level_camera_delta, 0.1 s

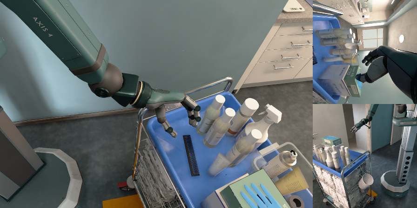R 131 534 306, 51 71 -49, 83 -25 50, 42, tips 15 19 125, 21 75 126, 4 75 125. Camera 1798, 9 82 57, 99 -11 0

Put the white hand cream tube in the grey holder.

R544475507492494501501t500500501i500500500m500500500
